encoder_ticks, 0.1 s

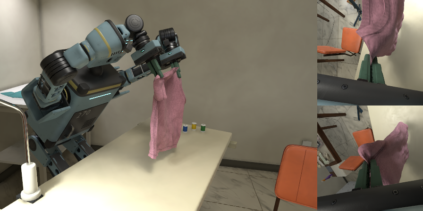R joints 161 30 -82 80 -89 96 -43, 614 -169 1148, 56 5 -83, -83 -5 -56, 4. L joints 155 23 -79 81 98 -84 -26, 598 44 1121, 47 -33 -82, -88 -10 -47, 2. Torso joints 254. Base. Camera 1062 -1034 1303, -44 86 -27, 88 47 5
3875,2389,1110,2957,1030,3135,1559,4,3816,2307,1149,2967,3158,1095,1757,2,254,0,0,2048

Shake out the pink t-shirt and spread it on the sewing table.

3872,2391,1111,2952,1027,3128,1550,0,3831,2272,1172,2939,3095,1023,1754,0,255,0,0,2048
